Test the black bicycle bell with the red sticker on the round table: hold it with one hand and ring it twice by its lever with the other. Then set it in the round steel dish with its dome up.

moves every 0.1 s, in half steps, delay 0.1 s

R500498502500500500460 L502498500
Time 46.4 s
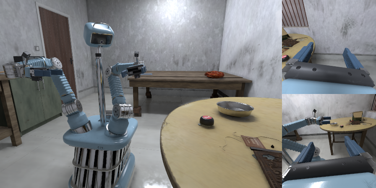C514 R389517442600507497497495400093e337510523 L489517434485507401403520517094e442527547

R510498500500500500460 L513500495502500500500
R526500496500502500460 L533504484508502500500
R544502494500504502460 L555510473514502499500
R556504493500504502460 L571514463518502498500
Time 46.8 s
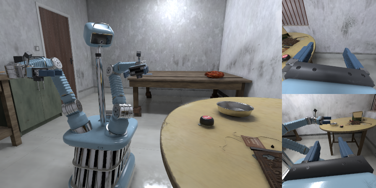C514 R396518441600507495496495400053e337510524 L497519430483514402404519519094e447522543

R566506493500506502460 L585518458522504499500
R571508489500506502460 L591522452526504498500
R573506489501506504469 L595522451528504498500
R573506489501508504500 L595522451528504498500
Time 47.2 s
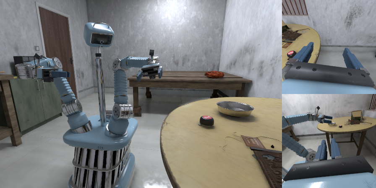C514 R409520439599509492493495400003e338509523 L513523421480531407405517526094e464510527

R574506491500508502500 L593524452530504497500
R574508491500508502500 L593524452530504497500
R571508489501508504500 L591524452530504497500
R573506489501508504500 L591526452530504497500
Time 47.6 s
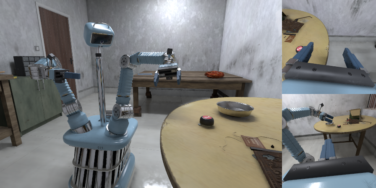C514 R427522437598512486487496401000e339509520 L536529410477554419406511533094e482506507

R573506489500508502500 L589528450530504497500
R571508489500508502500 L587530451528504498500
R574508491501508504500 L589532449528504498500
R571506489501510504500 L586534447526504498500
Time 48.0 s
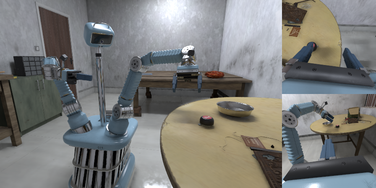C514 R442524434597514481482496402000e342508514 L555537399475570433408504538094e502512484

R568506490500510502500 L576538449524504496500
R560504492500508502500 L561540453520504497500
R546502495499506502500 L538536462512502497500
R534500496 L520532471506500499500
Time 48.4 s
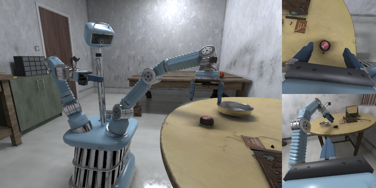C514 R454526433596516477477496403000e346507508 L566545391475579444409500541094e518528463

R518500500500502500500 L505516485
hold
L499496502
hold
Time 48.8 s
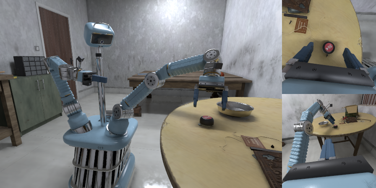C514 R456526432596516476476496403000e347507507 L567548388475579444409500541094e519530462

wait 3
R499494502 L499494502
L499492502
hold
R497496503
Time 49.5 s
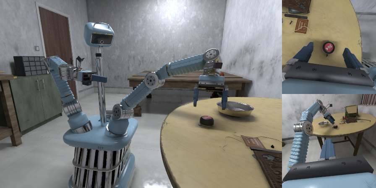C514 R456526432596516476476496403000e347507507 L567547388475579444409500540094e519530462

hold
L497496503500500500476
L494508501500502500500
L493520496
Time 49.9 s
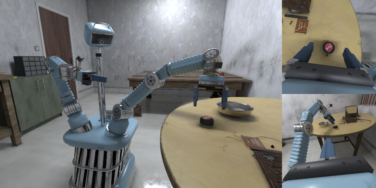C514 R456525432596516476476496403000e347507507 L567548388475579444409500541073e519529462

L489532490500504498500
L488538484500506498500
L488538484
L491534486
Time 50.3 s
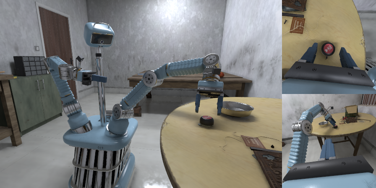C514 R456525432596516476476496403000e347507507 L565556386473579445410500544070e517527463

L491524490
L492516494
L495508497
hold
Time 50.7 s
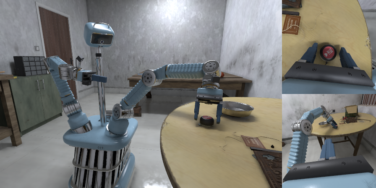C514 R456525432596516476476496403000e347507507 L564561383473579445410500544070e516526463

hold
hold
R515500501500502500500 L499494502500500500460
R533502499 L499496502500500500460
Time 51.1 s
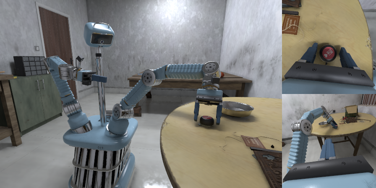C514 R458526432595516475475496403000e348507506 L564561383474579445410500544056e516526463

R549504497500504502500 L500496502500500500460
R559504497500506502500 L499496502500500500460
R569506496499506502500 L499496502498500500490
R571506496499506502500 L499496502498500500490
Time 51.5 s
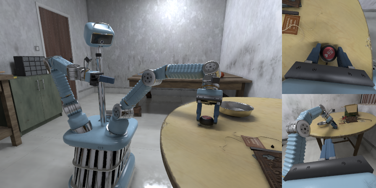C514 R469527431594518472473496404000e354506500 L564561383473579445410500544051e515526463

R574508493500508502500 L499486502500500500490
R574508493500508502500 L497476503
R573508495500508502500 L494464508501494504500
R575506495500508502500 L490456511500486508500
